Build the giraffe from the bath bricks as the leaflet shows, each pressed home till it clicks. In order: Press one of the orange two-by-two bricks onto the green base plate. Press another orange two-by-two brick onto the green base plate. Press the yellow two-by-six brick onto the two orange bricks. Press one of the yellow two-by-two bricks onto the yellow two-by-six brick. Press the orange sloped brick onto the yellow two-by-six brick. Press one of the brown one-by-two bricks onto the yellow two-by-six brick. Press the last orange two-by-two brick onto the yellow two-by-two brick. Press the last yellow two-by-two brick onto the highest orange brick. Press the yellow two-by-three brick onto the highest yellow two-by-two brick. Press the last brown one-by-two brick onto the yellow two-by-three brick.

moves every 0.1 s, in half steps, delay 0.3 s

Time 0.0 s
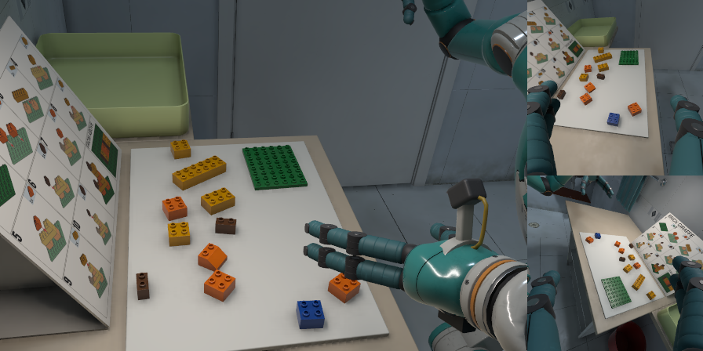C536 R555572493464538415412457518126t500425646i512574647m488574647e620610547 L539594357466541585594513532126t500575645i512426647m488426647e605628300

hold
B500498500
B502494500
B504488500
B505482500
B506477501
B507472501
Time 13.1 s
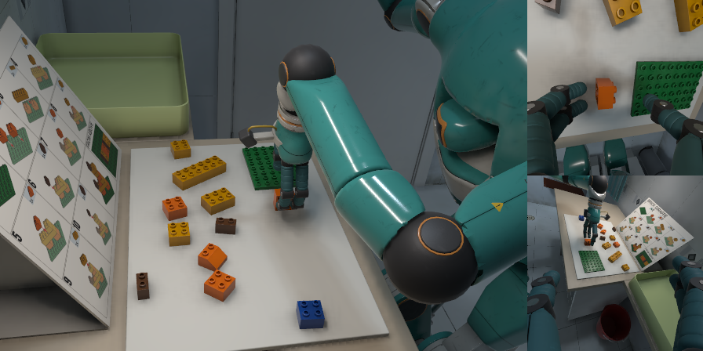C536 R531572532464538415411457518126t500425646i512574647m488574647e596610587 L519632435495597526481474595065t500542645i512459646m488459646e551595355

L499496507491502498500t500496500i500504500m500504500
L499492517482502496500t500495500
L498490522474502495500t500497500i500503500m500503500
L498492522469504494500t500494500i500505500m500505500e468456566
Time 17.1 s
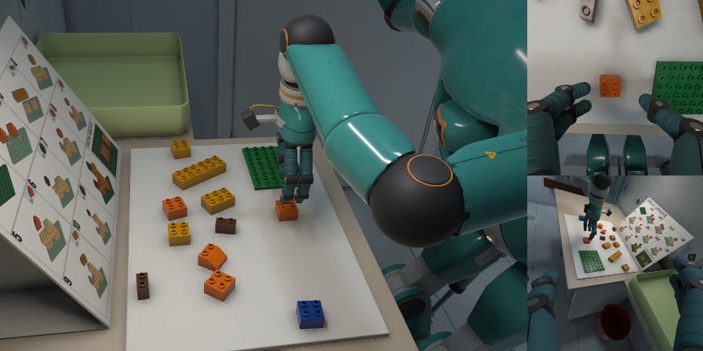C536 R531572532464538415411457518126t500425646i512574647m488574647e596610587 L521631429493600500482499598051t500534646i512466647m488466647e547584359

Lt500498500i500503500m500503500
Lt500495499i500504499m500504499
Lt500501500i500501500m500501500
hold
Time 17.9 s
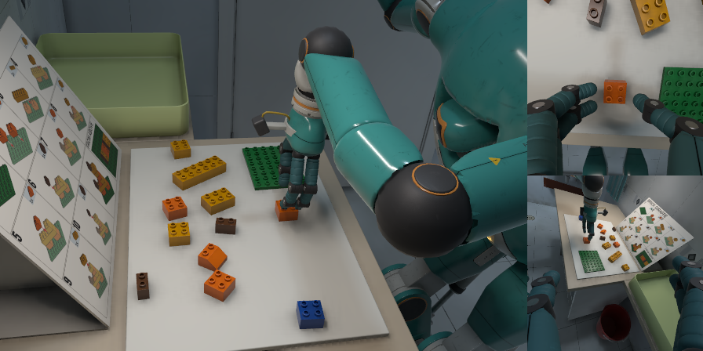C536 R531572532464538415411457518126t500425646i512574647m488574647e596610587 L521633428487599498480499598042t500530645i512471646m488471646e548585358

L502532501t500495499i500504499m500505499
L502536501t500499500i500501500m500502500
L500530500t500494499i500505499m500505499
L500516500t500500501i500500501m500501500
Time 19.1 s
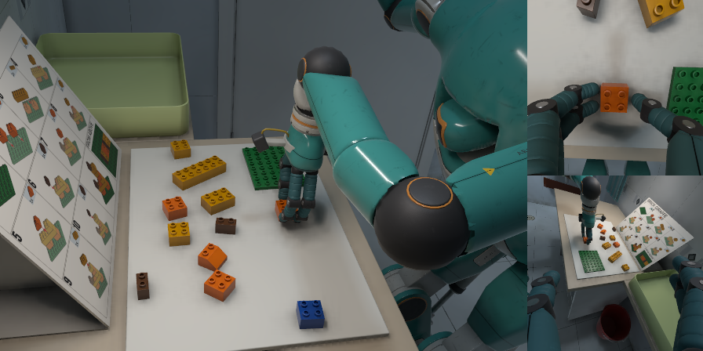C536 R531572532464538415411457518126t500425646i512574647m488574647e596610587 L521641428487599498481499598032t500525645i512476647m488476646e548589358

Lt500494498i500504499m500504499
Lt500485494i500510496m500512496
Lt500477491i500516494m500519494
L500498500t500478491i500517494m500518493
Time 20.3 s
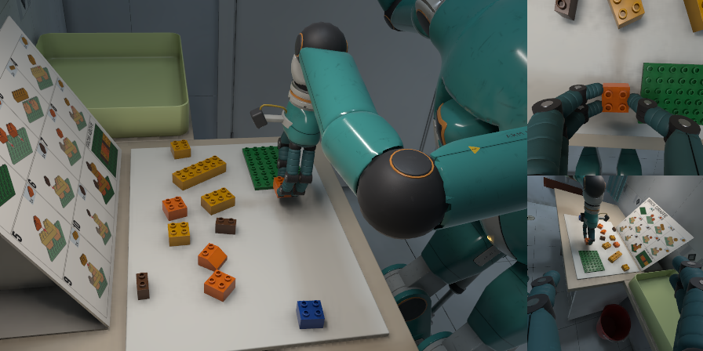C536 R531572532464538415411457518126t500425646i512574647m488574647e596610587 L520634441488599497480500598026t500522645i512479646m488480646e543585371

L490504587
L491506572
L493508551
L495508532
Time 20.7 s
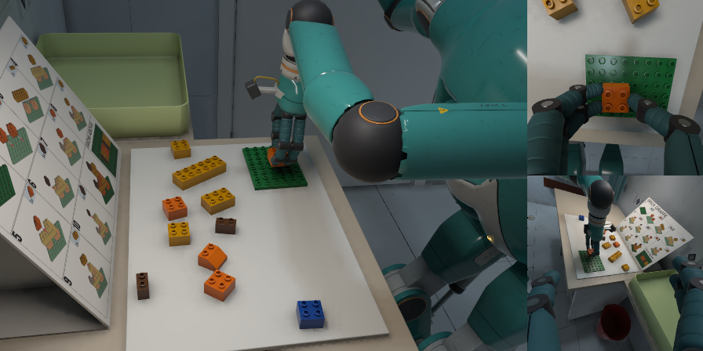C536 R531572532464538415411457518126t500425646i512574647m488574647e596610587 L517634462488599495479502598026t500522645i512479646m488480646e540583392

L498506516
L499504507
L499504502
hold
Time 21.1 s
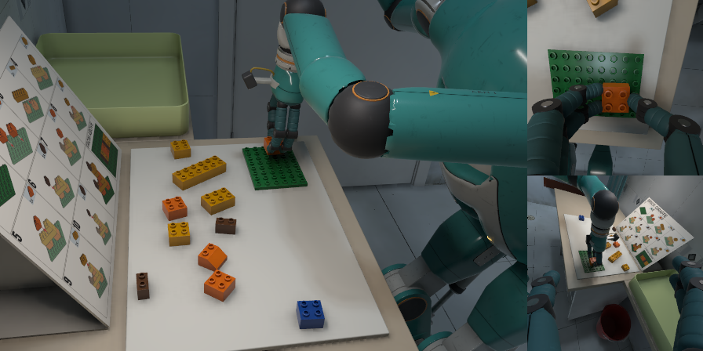C536 R531572532464538415411457518126t500425646i512574647m488574647e596610587 L516636470488599496479502598026t500522645i512479646m488480646e540584400

hold
hold
hold
L495504496500502500500
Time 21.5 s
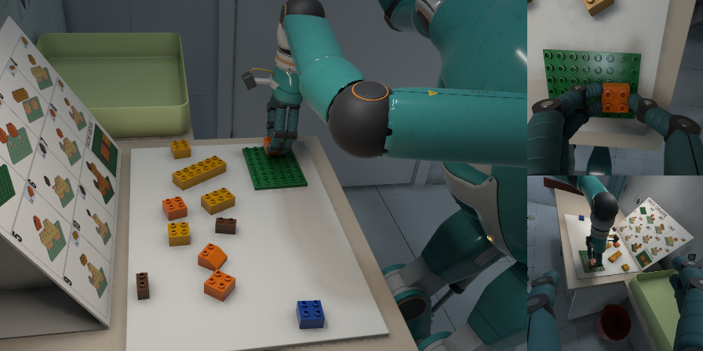C536 R531572532464538415411457518126t500425646i512574647m488574647e596610587 L516636470488599496479502598026t500522645i512479646m488480646e540584400

L491508495501506498500
L492508497
L497508500501502498500
L500508500
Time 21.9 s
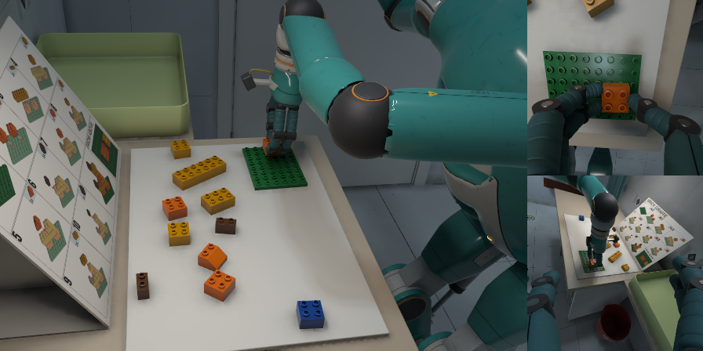C536 R531572532464538415411457518126t500425646i512574647m488574647e596610587 L515637469488599496481501598026t500522645i512479646m488480646e540584399

L502510501
L500512500
L500516500
L500520500
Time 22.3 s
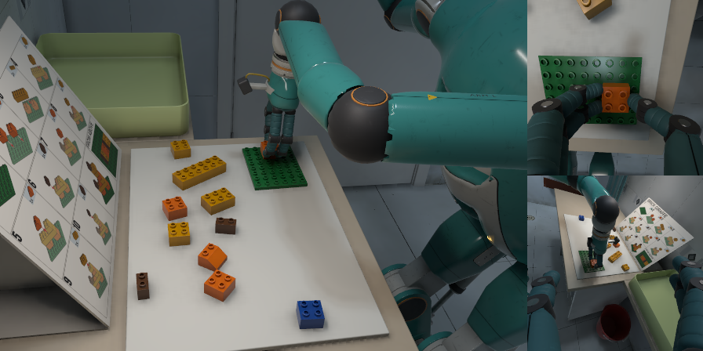C536 R531572532464538415412457518126t500425646i512574647m488574647e596610587 L515639469488599497482501598025t500522645i512479646m488480646e540585399

L502520501
hold
hold
L500508500t500488496i500509497m500510497
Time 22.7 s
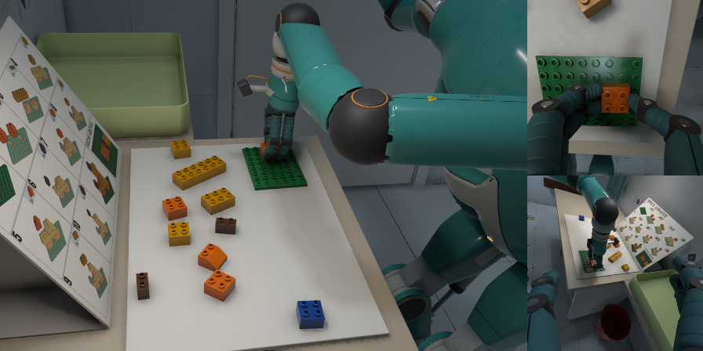C536 R531572532464538415412457518126t500425646i512574647m488574647e596610587 L515640470488599497482501598025t500522645i512479646m488480646e540586399

L501500498t500501500i500501500m500501500
L500498500t500501500i500499500m500499500
Lt500502500i500497500m500497500
Lt500503500i500496500m500496500
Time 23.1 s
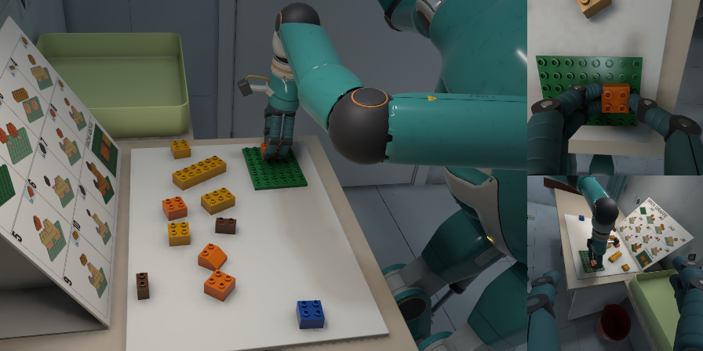C536 R531572532464538415411457518126t500425646i512574647m488574647e596610587 L515639469488599497482501598027t500523645i512478646m488479646e540586399

Lt500503500i500496500
Lm500496500
L501498498t500503500i500496500m500495500
L501482498t500503500
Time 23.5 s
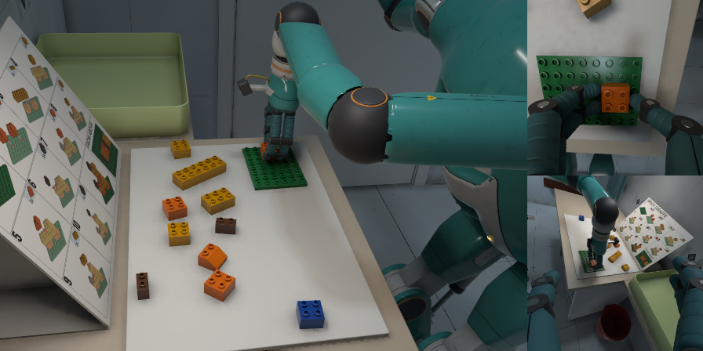C536 R531572532464538415412457518126t500425646i512574647m488574647e596610587 L515639470488599497482501598034t500526645i512475646m488476646e540585399

L499466492500502500500
L492458468500508500500
L486460440500514500500
L481468418500518500500
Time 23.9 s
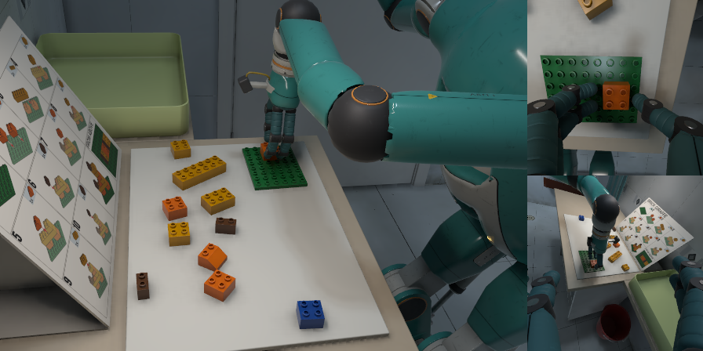C536 R531572532464538415411457518126t500425646i512574647m488574647e596610587 L515635469488599497483501599041t500530645i512471646m488471647e540583399

L479476404500520500500
L477484400500522500500
L477492400500524500500
L477494400500526500500
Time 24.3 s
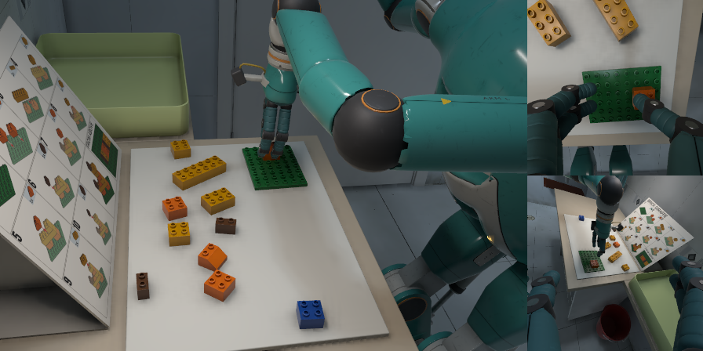C536 R531572532464538415411457518126t500425646i512574647m488574647e596610587 L511628452488599499495501600042t500530645i512471646m488471647e540580383

L477496397500526500500
L475500399500528500500
L477502400500528500500
L477502400500526500500
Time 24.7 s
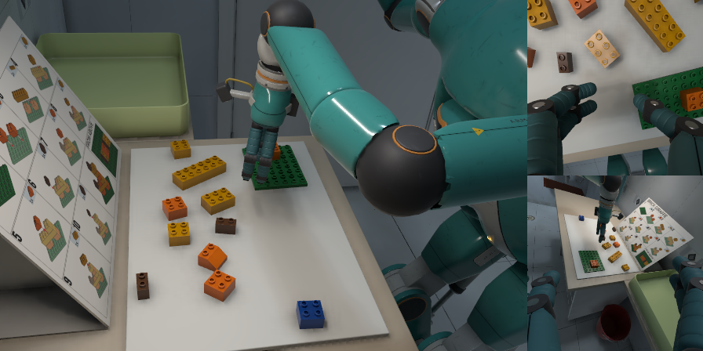C536 R531572532464538415412457518126t500425646i512574647m488574647e596610587 L507627430487599501514500599042t500530645i512471646m488471647e545580363

L477506397500526500500
L477510400500524500500
L477512403500522500500
L480514413500518500500
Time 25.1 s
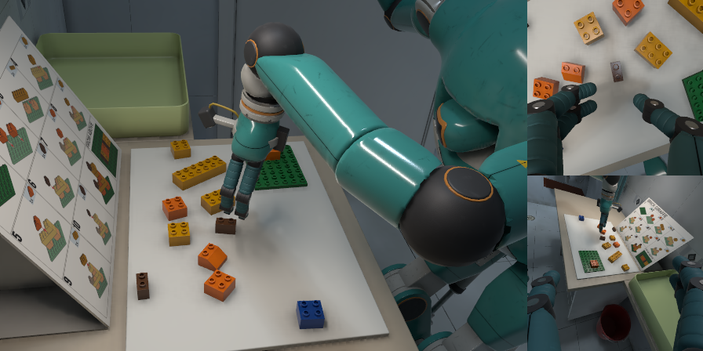C536 R531572532464538415412457518126t500425646i512574647m488574647e596610587 L502627408488599504534500594042t500530645i512471646m488471647e554581347

L483518425500514500500
L487518449500510500500
L492518468
L497512485
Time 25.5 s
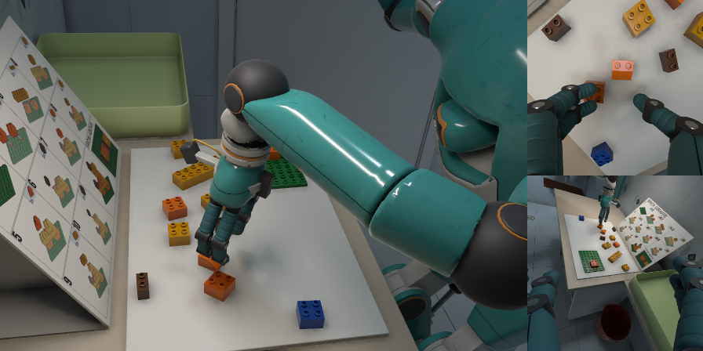C536 R531572532464538415412457518126t500425646i512574647m488574647e596610587 L498631389489599506547500588042t500530645i512471646m488471647e561582338

hold
hold
hold
hold
